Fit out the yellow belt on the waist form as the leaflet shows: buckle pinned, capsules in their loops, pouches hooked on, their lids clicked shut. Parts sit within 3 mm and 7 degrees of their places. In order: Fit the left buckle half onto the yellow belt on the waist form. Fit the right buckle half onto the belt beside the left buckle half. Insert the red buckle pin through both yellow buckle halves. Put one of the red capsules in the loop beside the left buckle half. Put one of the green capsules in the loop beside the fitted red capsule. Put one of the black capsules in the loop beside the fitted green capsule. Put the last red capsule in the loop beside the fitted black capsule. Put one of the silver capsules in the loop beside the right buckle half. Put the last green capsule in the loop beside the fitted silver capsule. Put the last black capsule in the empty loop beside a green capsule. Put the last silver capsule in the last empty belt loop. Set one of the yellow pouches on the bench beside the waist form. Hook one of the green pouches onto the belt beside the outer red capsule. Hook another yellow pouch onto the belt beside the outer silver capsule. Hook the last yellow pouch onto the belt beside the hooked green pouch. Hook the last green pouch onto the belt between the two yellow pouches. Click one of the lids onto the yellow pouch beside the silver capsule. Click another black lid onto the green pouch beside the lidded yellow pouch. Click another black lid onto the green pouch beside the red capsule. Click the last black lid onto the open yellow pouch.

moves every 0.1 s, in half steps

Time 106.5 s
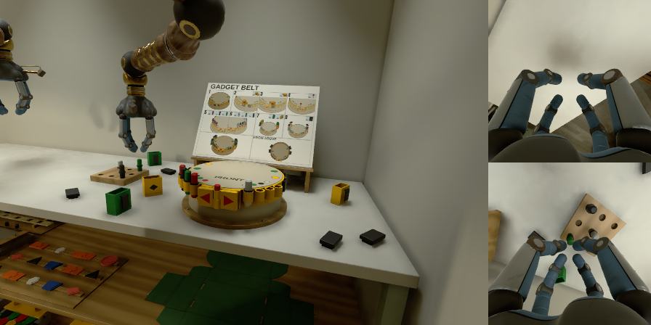C514 R405548477500600500413500549024t500478679i522500678m500522679r478500679e472457399 L275522499500600500597500477049t500535679i534500678m500465679r465500679e309487406

R501530496
R501534496
R503534497
R503528497
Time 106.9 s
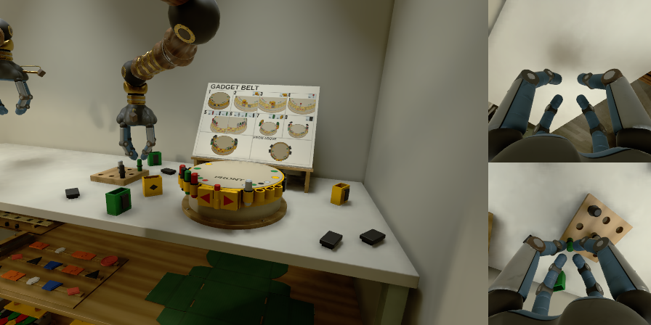C514 R405556476500600500413500548024t500478679i522500678m500522679r478500679e469460398 L275522499500600500597500477049t500535679i534500678m500465679r465500679e309487406

R501522496t500503500i498500500m500497500r503500500
R501514496t500505500i496500500m500495500r505500500e487498507
R501508498t500505500m500495500r505500500
Rt500505500i496500500m500494500r506500500
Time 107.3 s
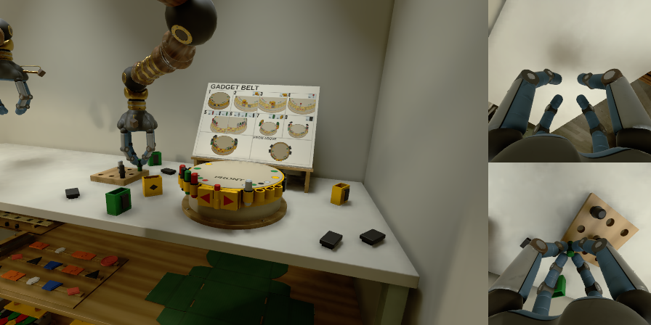C514 R405560477500600500413500549016t500483679i519500679m500518679r482500679e468460398 L275522499500600500597500477049t500535679i534500678m500465679r465500679e309486406

R501500496t500505500i496500500m500494500r506500500
Rt500501500i495500501m500499500r506500500
R501500498t500503498i497500498m500495497r505500497
R501500498t500507496i490500494m500488493r511500493
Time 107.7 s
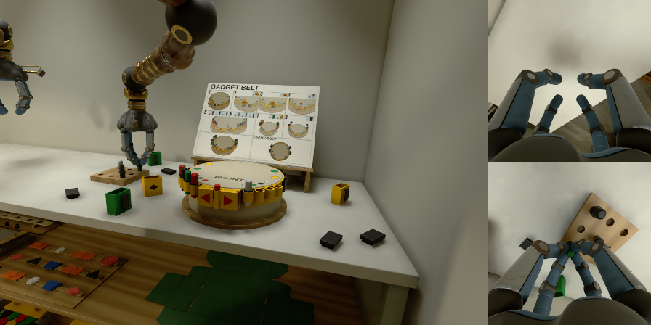C514 R405560476500600500413500549013t500484680i517500680m500517680r485500681e468460398 L275522499500600500597500477049t500535679i534500678m500465679r465500679e309486406

R501490498t500512493i484500489m500481489r517500489
R501474496t500513493i483500490m500481489r518500489
R504452493
R513438488
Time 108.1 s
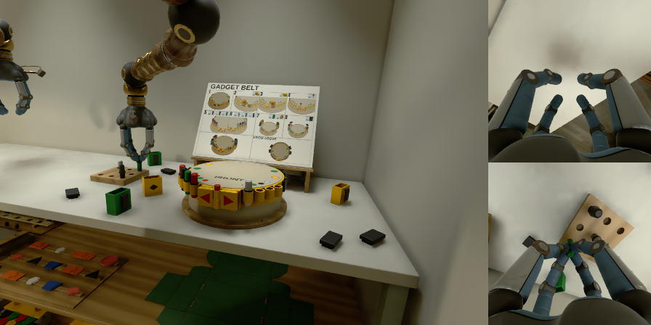C514 R405555476500600500413500549010t500486679i516500678m500515679r486500679e470459397 L275522499500600500597500477049t500535679i534500678m500465679r465500679e309486406

R529436476499500498500
R544442462e555484481
R561454449e569490463
R574466437e573498448
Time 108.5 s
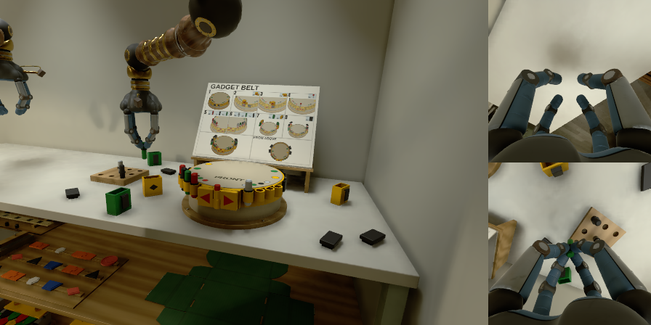C514 R414543469501600501413500549010t500486679i516500678m500515679r486500679e484457391 L275522499500600500597500477049t500535679i534500678m500465679r465500679e309487406

R579472432e571498438
R579474432498498501500e568496437
R579474432e566492435
R579474432
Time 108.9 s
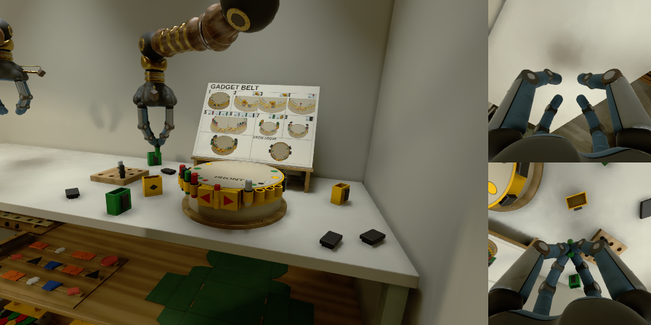C514 R429537456500600502412499548010t500486679i516500678m500515679r486500679e500457375 L276522499500600500597500477049t500535679i534500678m500465679r465500679e309487406

R579474432
R579476432
R579474432
R579476432498498499500e552474429
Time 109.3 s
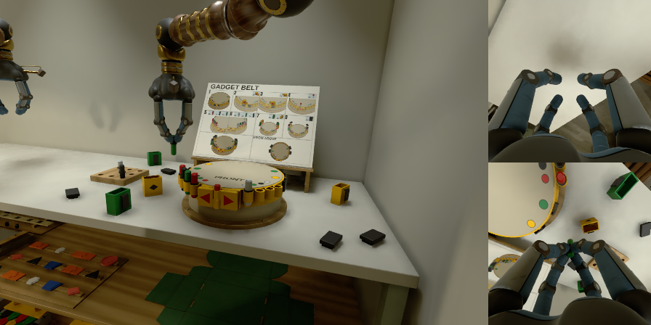C514 R446532441500600501412499548010t500486679i516500678m500515679r486500679e513454357 L276522499500600500597500477049t500535679i534500678m500465679r465500679e309487406

R579480432e549470425
R579486432e543472420
R581490429
R581494429498498501500
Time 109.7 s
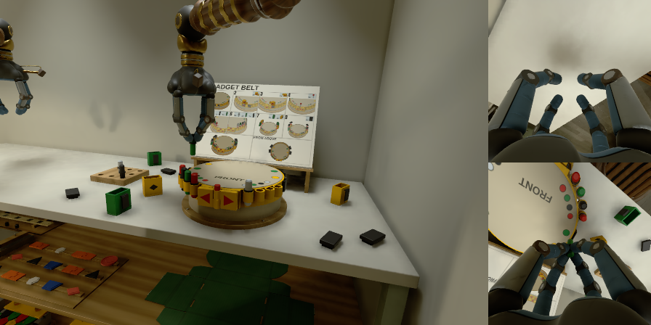C514 R464528426500600501412500547010t500486679i516500678m500515679r486500679e524448337 L276522499500600500597500477049t500535679i534500678m500465679r465500679e309487406

R579494432
R579494430
R577494430
R579496430
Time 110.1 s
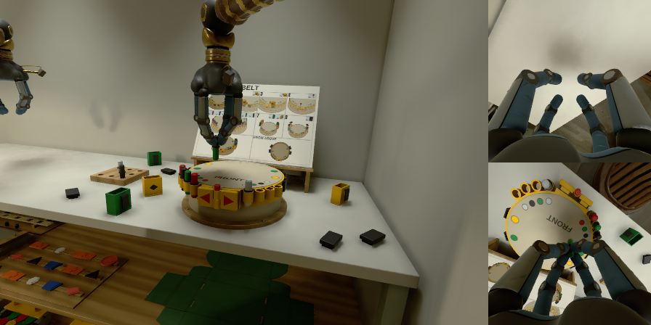C514 R484527409500600501411499546010t500486679i516500678m500515679r486500679e529441315 L276522498500600500597500477049t500535679i534500678m500465679r465500679e309486406

R579496432498498499500
R577496432
R572496436
R563502442
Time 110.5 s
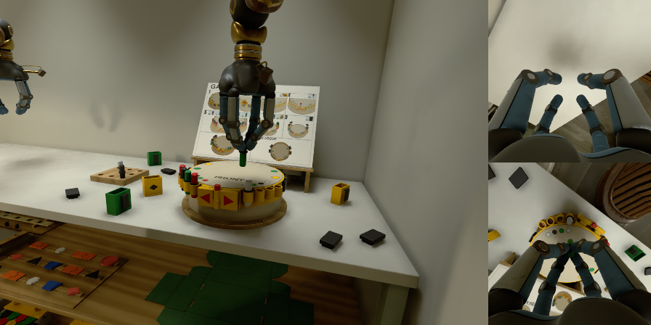C514 R499526396500600500411500545010t500486679i516500678m500515679r486500679e530434296 L276522498500600500597500477049t500535679i534500678m500465679r465500679e309486406

R548514454
R531526469
R517532485
R503532495
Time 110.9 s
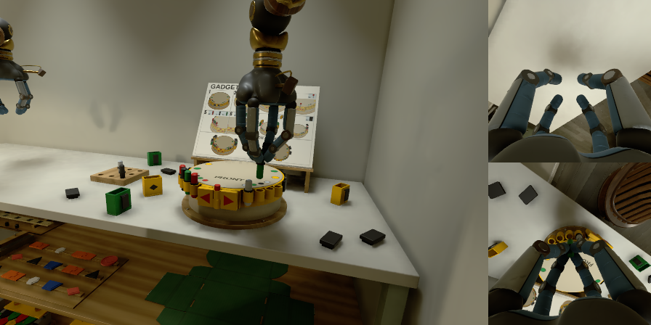C514 R509532387500600500411500545010t500486679i516500678m500515679r486500679e528433289 L276522498500600500597500477049t500535679i534500678m500465679r465500679e309486406

R498524499
R498514499
R497506497
hold
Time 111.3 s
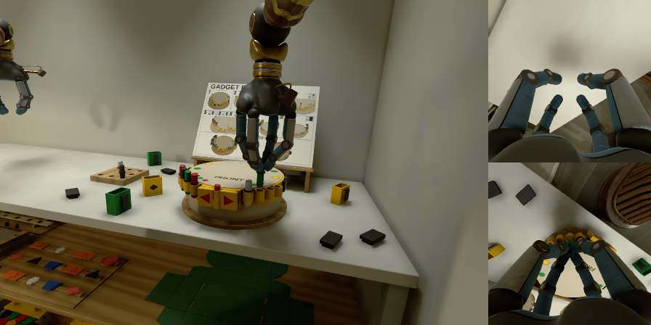C514 R510536387500600500411500545010t500486679i516500678m500515679r486500679e528435289 L276522499500600500597500477049t500535679i534500678m500465679r465500679e309486406

hold
hold
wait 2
R496498499
R494498500
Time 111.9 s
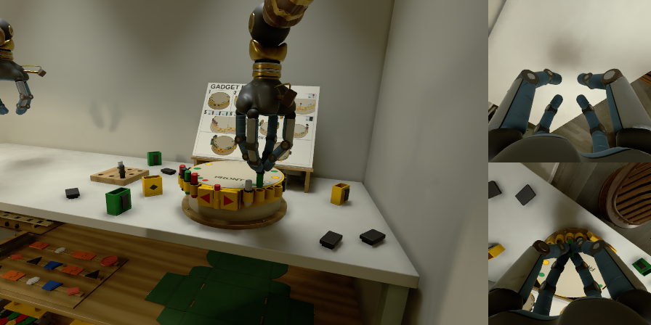C514 R509536387500600500411500545010t500486679i516500678m500515679r486500679e528435289 L276522499500600500597500477049t500535679i534500678m500465679r465500679e309486406

hold
hold
R498500501
R498502501500498500500
R498508501499498498500
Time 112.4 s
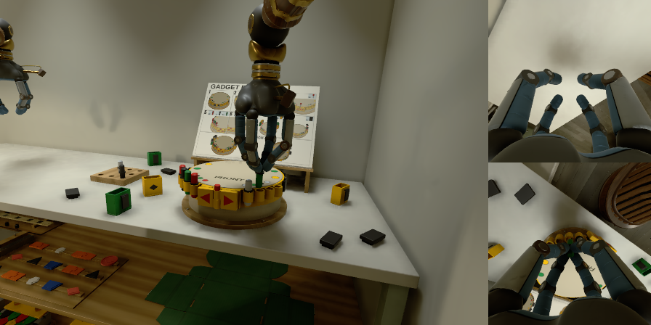C514 R509536388500600500411500545010t500486679i516500678m500515679r486500679e528435290 L276522498500600500597500477049t500535679i534500678m500465679r465500679e309486406

R498514501
R498518501
R498522501t500509495i487500493m500486492r513501492
R496526499t500503499i496500498m500495498r505500498
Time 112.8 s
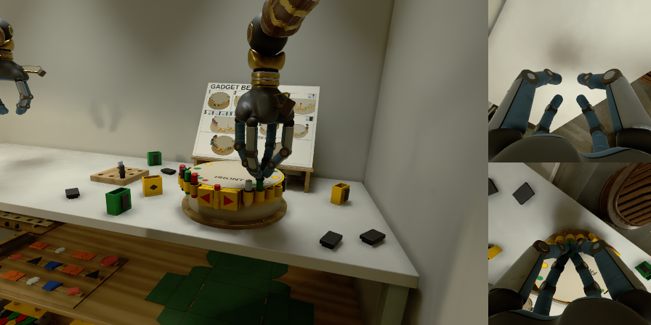C514 R509540388501600499410501545010t500486679i516500678m500515679r486500679e527437291 L276522499500600500597500477049t500535679i534500678m500465679r465500679e309486406

R496526499t500499500i501500500m500501500r499500500
R496520499500500500500t500499500i501500500m500501500r499500500
R498512499t500498499i501500499m500502499r498500499
Rt500498499i502500499m500502499r498500499
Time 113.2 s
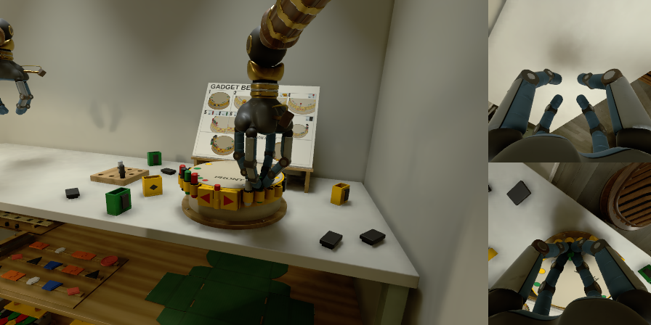C514 R509546388501600499410501545014t500483679i518500679m500517679r484499679e526440292 L276522498500600500597500477049t500535679i534500678m500465679r465500679e309486406

R498500499t500495500i506500500m500505500r493500500
Rt500494500r494500500
Rt500496500i503500501m500503500
R498496499t500499500i500500501
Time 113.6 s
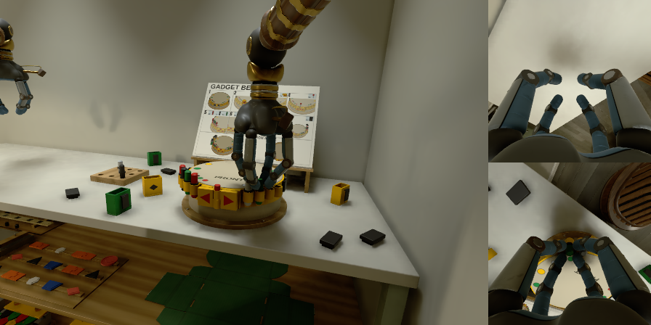C514 R509546388501600499410501545024t500478679i523500679m500522679r478499679e526440292 L276522498500600500597500477049t500535679i534500678m500465679r465500679e309486406

R498486499i499500500
R498474499
R490460503
R478452510
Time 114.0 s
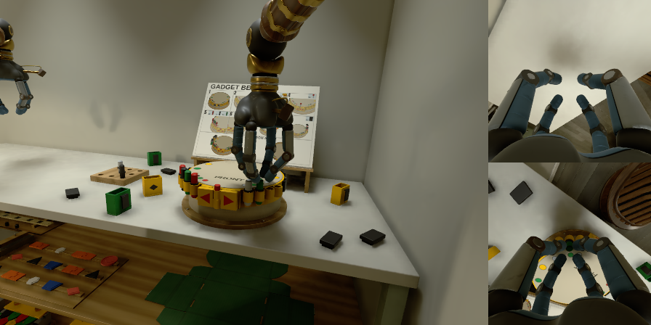C514 R508541388501600500411501545024t500478679i522500679m500522679r478499679e527438291 L276522498500600500597500477049t500535679i534500678m500465679r465500679e309486406

R458460521
R441472534
R422488543
R414502549
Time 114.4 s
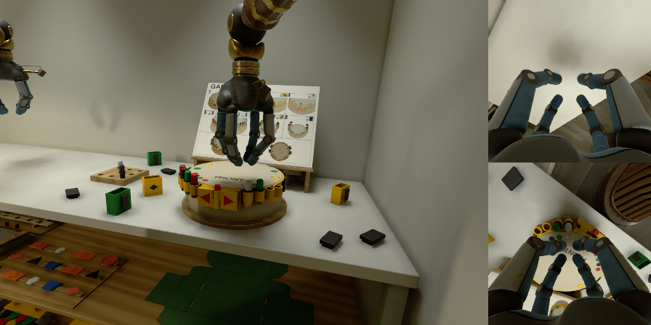C514 R496535396501600499411501545024t500478679i522500679m500522679r478499679e528440300 L276522498500600500597500477049t500535679i534500678m500465679r465500679e309486406

R410506552500502500500
R408506551
R408506551
R410506551
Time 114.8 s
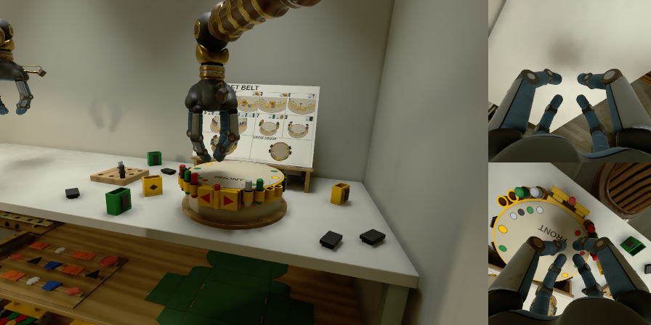C514 R477537408501600499411501546024t500478679i522500679m500522679r478499679e525449317 L276522499500600500597500477049t500535679i534500678m500465679r465500679e309486406

R410506551
R410506551502502499500
R410506551
R410504551
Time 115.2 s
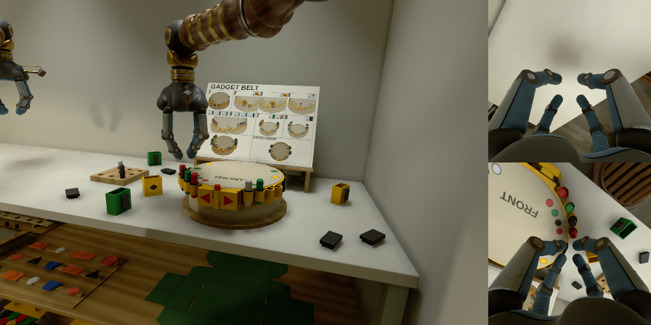C514 R457538419501600499411501546024t500478679i522500679m500522679r478499679e517458336 L276522499500600500597500477049t500535679i534500678m500465679r465500679e309487406

R410506551501500502500
R410506551
R412506550502502501500
R412506550
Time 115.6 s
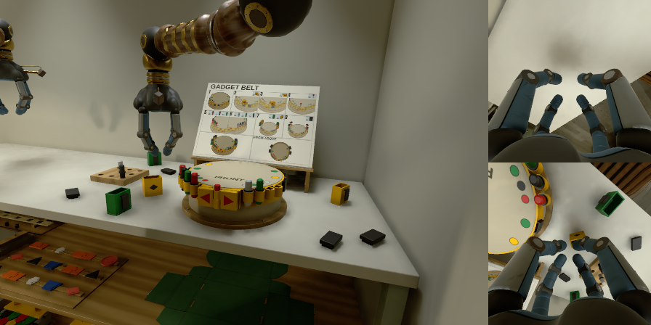C514 R439540430500600499411501547024t500478679i522500679m500522679r478499679e506465354 L276522499500600500597500477049t500535679i534500678m500465679r465500679e309487406

R412506550
R412506550
R412506550e435506577
R412506550502502501500e435502575
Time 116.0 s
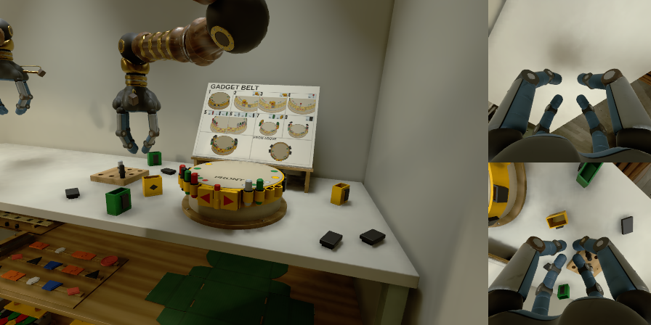C514 R420541442500600499412501547024t500478679i522500679m500522679r478499679e492468371 L276522499500600500597500477049t500535679i534500678m500465679r465500679e309487406

R418508548
R426512542
R442516532
R462518522
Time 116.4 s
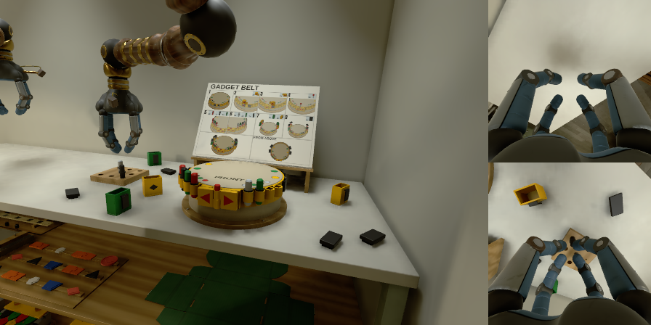C514 R400545453500600498412501548024t500478679i522500679m500522679r478499679e478468384 L275522499500600500597500477049t500535679i534500678m500465679r465500679e309487406

R482516511
R496512501
hold
R504500499
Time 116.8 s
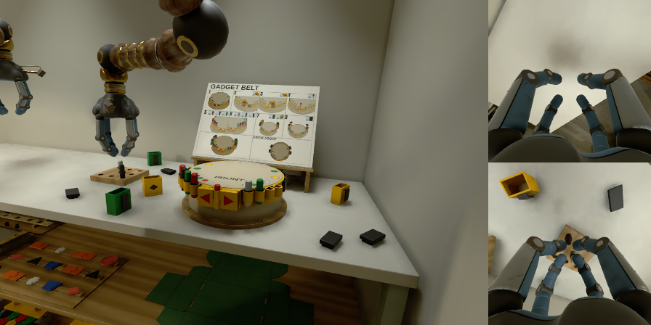C514 R398547454500600499412500548024t500478679i522500679m500522679r478499679e475469385 L276522499500600500597500477049t500535679i534500678m500465679r465500679e309487406

hold
hold
hold
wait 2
R505498495
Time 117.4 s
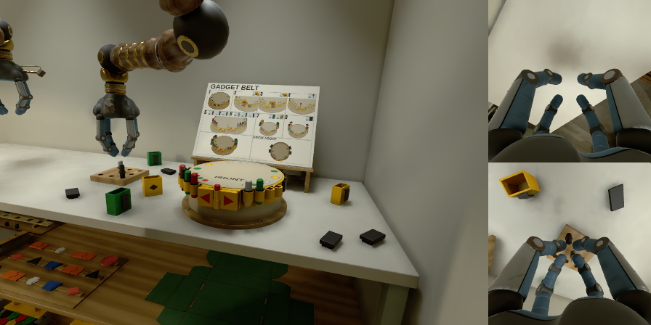C514 R398548455500600500412500548024t500478679i522500679m500522679r478499679e475469385 L275522499500600500597500477049t500535679i534500678m500465679r465500679e309487406

hold
hold
hold
R501506498
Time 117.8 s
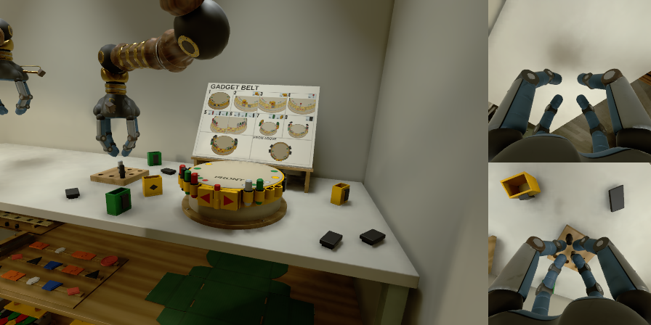C514 R398548454500600500412500548024t500478679i522500679m500522679r478499679e476469384 L275522499500600500597500477049t500535679i534500678m500465679r465500679e309487406

R504514499
R504522499502502499500
R504528499
R504534499
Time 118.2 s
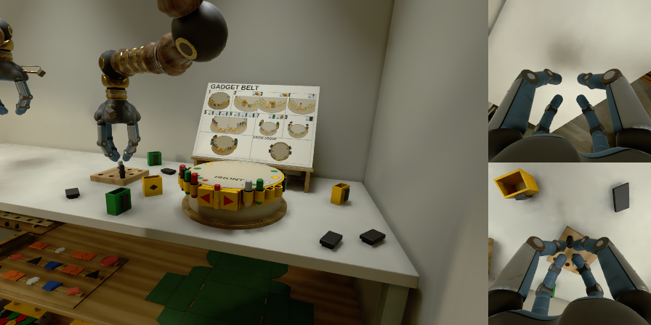C514 R399552454500600500413500549024t500478679i522500679m500522679r478499679e475471383 L275522499500600500597500477049t500535679i534500678m500465679r465500679e309487406

R501534498500500500500e491502504
R501528498
R501522498t500503500i498500500m500497500r502501500
R501516496t500505500i495500500m500495500r505501500
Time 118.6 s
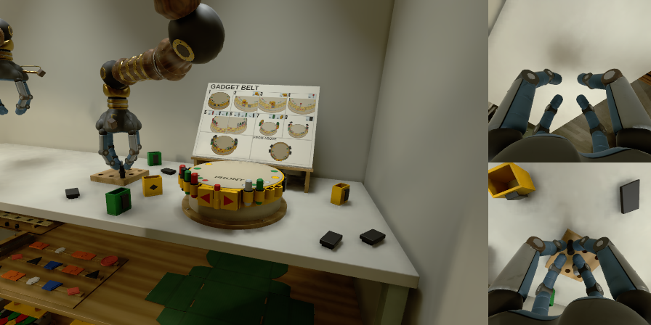C514 R399559455500600500413500549023t500479679i522500679m500522679r478500679e473472383 L275522499500600500597500477049t500535679i534500678m500465679r465500679e309487406

R501508498t500505500m500495500
R501502498t500505500i495500500m500495500r505500500
Rt500505500i495500500m500495500r505500500
Rt500501500i495500500m500499500r505500500
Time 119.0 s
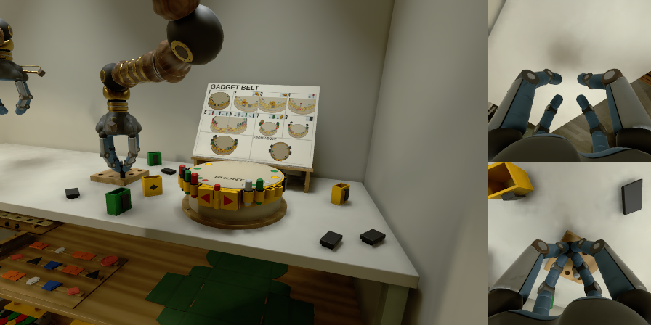C514 R399561455500600500413500549013t500484679i517500679m500517680r483500679e473472383 L275522499500600500597500477049t500535679i534500678m500465679r465500679e309487406

Rt500501499i498500499m500497499r501500499
R501498498t500506497i492500496m500491495r507500496
R501488498t500511494i486500491m500484491r514500491
R501474498t500513492i481500488m500480488r518500489
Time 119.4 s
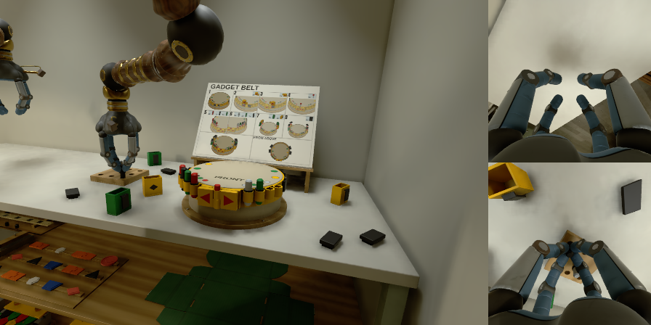C514 R399560455500600500413500549011t500485679i516500679m500516679r484500679e473472383 L275522499500600500597500477049t500535679i534500678m500465679r465500679e309487406

R505454497t500512493i482500489
R512440491
R528436482i483500490
R549442473500498500500e547482483
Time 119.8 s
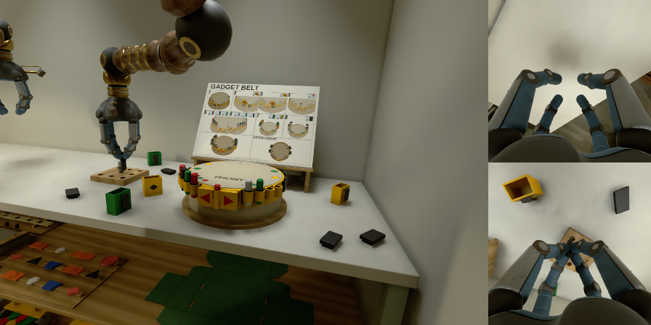C514 R402548453500600501413500549010t500486678i515500679m500515679r485500678e478470381 L275522499500600500597500477049t500535679i534500678m500465679r465500679e309487406

R568454461498496501500e562482467
R581466454498494501500e564486454
R588472450e566486445
R590474449498496499500
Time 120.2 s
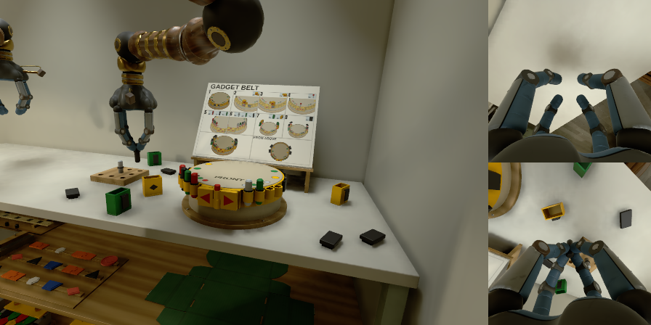C514 R416540445500600501411499546010t500486678i515500679m500515679r485500678e494467370 L276522499500600500597500477049t500535679i534500678m500465679r465500679e309487406

R588474450498494499500
R588474450498494499500
R588474450498496499500
R588474450498496501500
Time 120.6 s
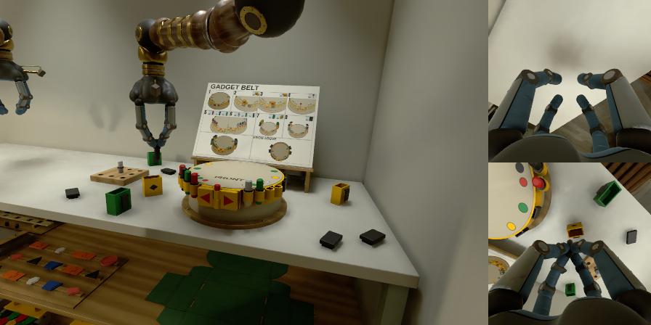C514 R437534433500600501409500542010t500486678i515500679m500515679r485500678e507462355 L276522499500600500597500477049t500535679i534500678m500465679r465500679e309486406

R588474450498494501500
R590476448498494499500
R588480448498496499500
R588484450498496501500
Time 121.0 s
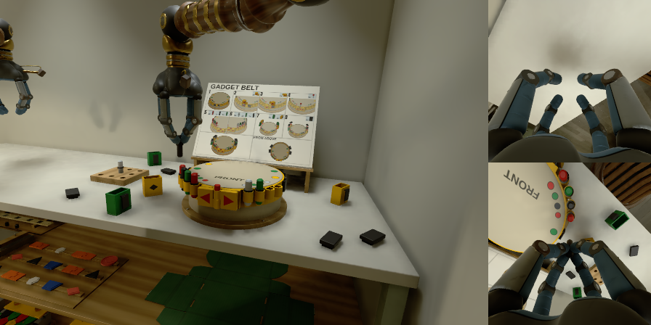C514 R455529424500600501408500539010t500486678i515500679m500515679r485500678e519455337 L276522499500600500597500477049t500535679i534500678m500465679r465500679e309486406

R588490450498494501500
R588494448498494499500
R588494450499496498500
R588494450500496500500
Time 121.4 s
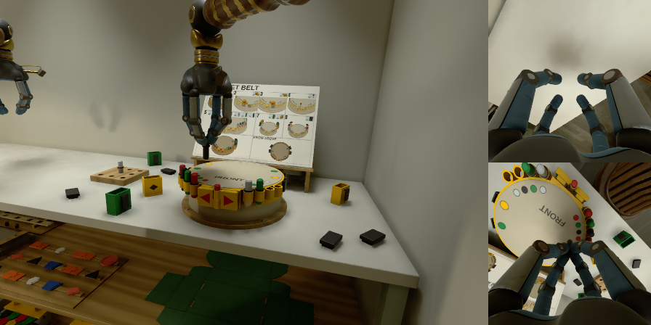C514 R475527413500600501406500535010t500486678i515500679m500515679r485500678e526447319 L276522498500600500597500477049t500535679i534500678m500465679r465500679e309486406

R588494448498496501500
R588494450498496499500
R588494450499494498500
R586496450
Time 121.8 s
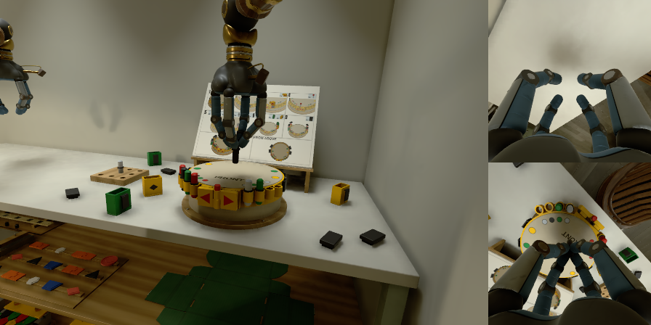C514 R497526401500600500405500531010t500486678i515500679m500515679r485500678e529438302 L276522498500600500597500477049t500535679i534500678m500465679r465500679e309486406

R580498452500496500500
R571502456500496500500
R553514467500496500500
R534526479
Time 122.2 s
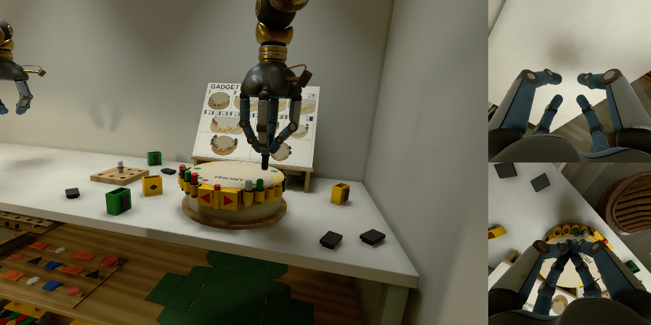C514 R513528391500600500404500528010t500486678i515500679m500515679r485500678e529433291 L276522498500600500597500477049t500535679i534500678m500465679r465500679e309486406

R516532490499498498500
R503532497
R498524499
R496514499
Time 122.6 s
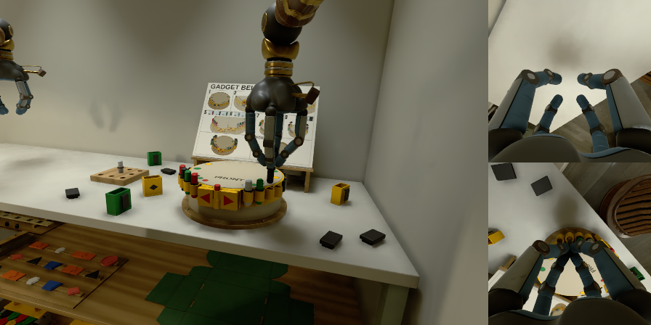C514 R516535390500600500404500527010t500486678i515500679m500515679r485500678e528436291 L276522499500600500597500477049t500535679i534500678m500465679r465500679e309486406

R498504499
Ri483499490m501481489r516500491
hold
hold
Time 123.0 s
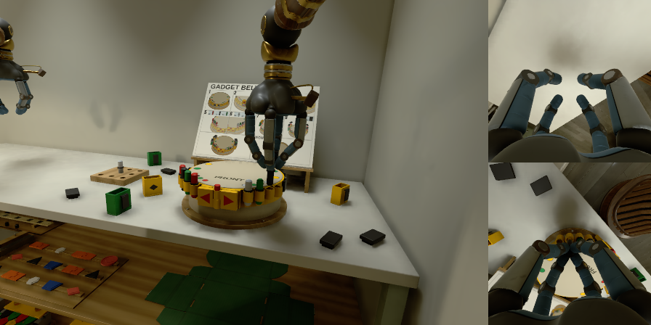C514 R516536390500600500404500528010t500486678i515500679m500515679r485500678e528436291 L276522498500600500597500477049t500535679i534500678m500465679r465500679e309486406

hold
hold
R494498500
hold
hold
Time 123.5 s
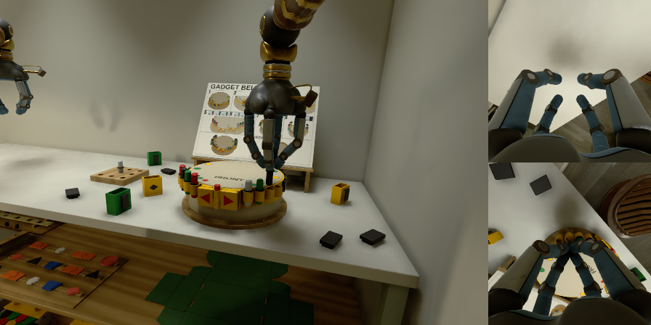C514 R515536391500600500404500528010t500486678i515500679m500515679r485500678e528436291 L276522498500600500597500477049t500535679i534500678m500465679r465500679e309486406

hold
R498500499
R498504501498498501500
R498510501
R498514501498500499500
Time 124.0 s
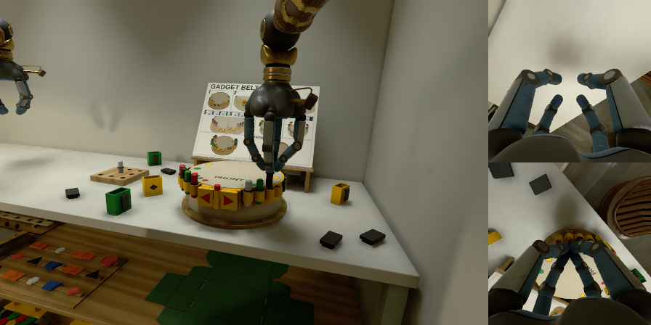C514 R515538391500600499404501527010t500486678i515500679m500515679r485500678e528437292 L276522498500600500597500477049t500535679i534500678m500465679r465500679e309486406

R498512499
R498506499
R495502497
hold
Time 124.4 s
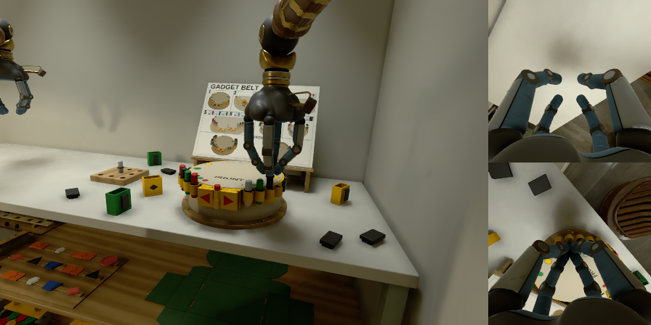C514 R515539391501600498404501527010t500486678i515500679m500515679r485500678e527438293 L276522498500600500597500477049t500535679i534500678m500465679r465500679e309486406

R498498499
R498498499
hold
R498502499
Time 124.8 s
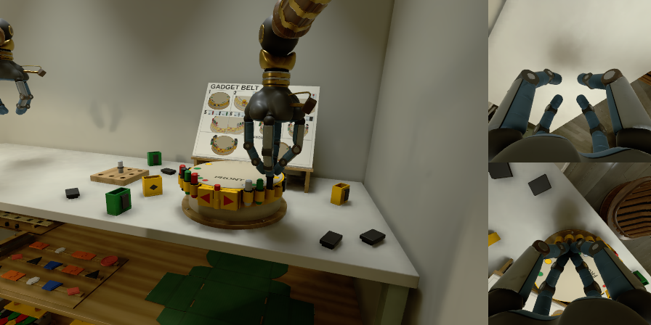C514 R515539391501600498404501527010t500486678i515500679m500515679r485500678e527438293 L276522498500600500597500477049t500535679i534500678m500465679r465500679e309486406

R498506499
R498512499
R498516499t500509495i487500492m501485491r512500493
R496518499t500503499i495500498m500495498r504500498
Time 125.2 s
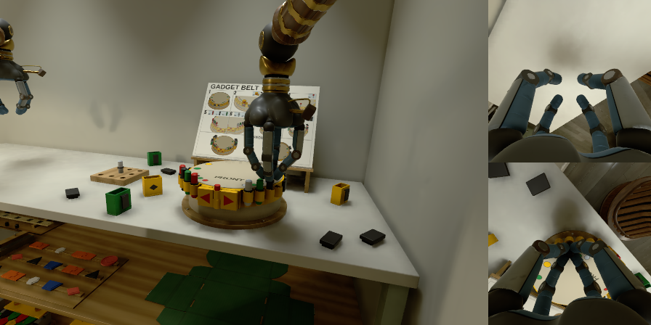C514 R515542391501600498404501527010t500486678i515500679m500515679r485500678e527439294 L276522498500600500597500477049t500535679i534500678m500465679r465500679e309486406

R496518499t500499500i501500500m500501500r499500500
R498514499t500499500i501500500m500501500r499500500
R498508499t500498499i502500499m500502499r498500499
Rt500498499i502500499m500502499r498500499
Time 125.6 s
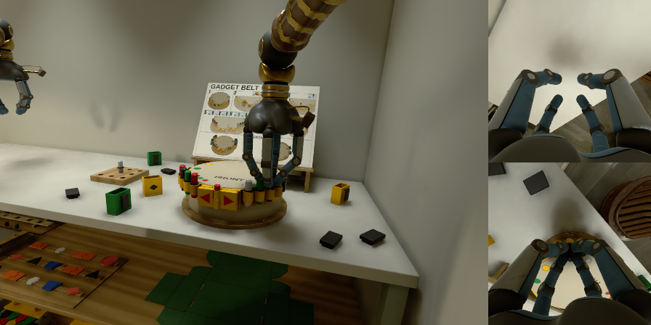C514 R515546391501600498404501527015t500483678i517500679m500518679r483500678e526441294 L276522498500600500597500477049t500535679i534500678m500465679r465500679e309486406

Rt500495500i505500500m500505500r495500500
Rm500504500
hold
R497496497
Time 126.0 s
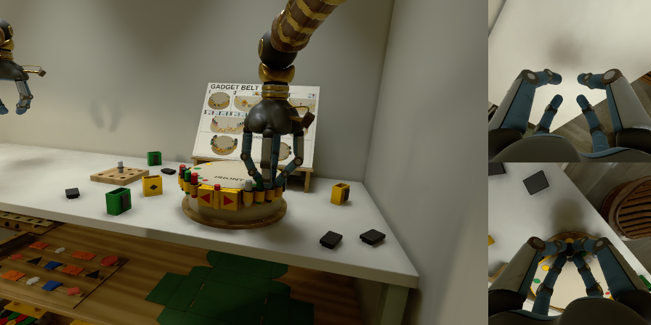C514 R515546391501600498404501527023t500479679i522500679m500522679r478500679e526441294 L276522498500600500597500477049t500535679i534500678m500465679r465500679e309486406

R497486497t500499500
R496474499
R489460505
R478452512e515478517
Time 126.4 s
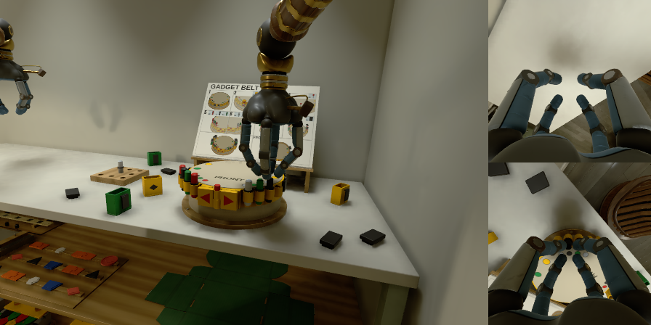C514 R514539392501600499404501527024t500478679i522500679m500522679r478500679e527439294 L276522498500600500597500477049t500535679i534500678m500465679r465500679e309486406

R459458525e513490534
R437472537
R420488548
R410500552
